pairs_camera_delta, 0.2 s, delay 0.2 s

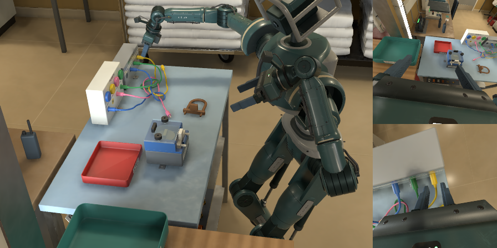R -192 -333 2306, -33 70 63, 22 -59 78, 28. L 149 -76 1411, -82 35 45, 24 -49 84, 110. Base. Camera 1189, -4 -80 -60

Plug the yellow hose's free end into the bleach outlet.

R: position x=+46 y=-8 z=-34 rotation rx=+1.0 ry=+24.0 rz=+17.8 | L: position x=+0 y=+0 z=+0 | base forward=+0 left=+0 turn_left=+0.0
